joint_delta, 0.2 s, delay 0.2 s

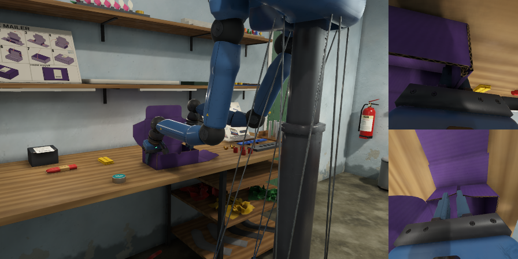R joints -25 14 91 -5 -97 -56, 512 -32 77, 16 -2 -99, -97 16 -16, 20. L joints 1 2 93 5 -69 -12, 551 207 28, 45 -7 -89, 17 99 0, 13. Torso joints 732. Base. Camera -533 974 424, 70 -69 -17, -70 -71 2

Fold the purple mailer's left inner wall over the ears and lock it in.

R501501491501506499501 L505496489510530492498
